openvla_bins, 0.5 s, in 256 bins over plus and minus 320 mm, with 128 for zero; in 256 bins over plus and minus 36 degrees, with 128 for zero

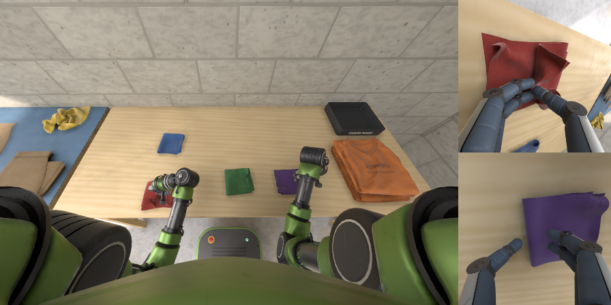R 374 136 778, -7 53 84, -100 -3 -7, 39, tips 0 -28 145, 12 28 146, -12 28 146. L -339 188 741, -50 45 74, -86 -20 -46, 0, tips 0 5 141, 12 -8 145, -12 -8 144. Base. Head 0 58. Camera 772, 0 -53 -85

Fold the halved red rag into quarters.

128 128 128 128 128 128 79 128 128 128 128 128 128 128 128 128 129 128 129 128 127 129 0 128 128 128 128 128 128 128 128 128 128 128 128 128 128
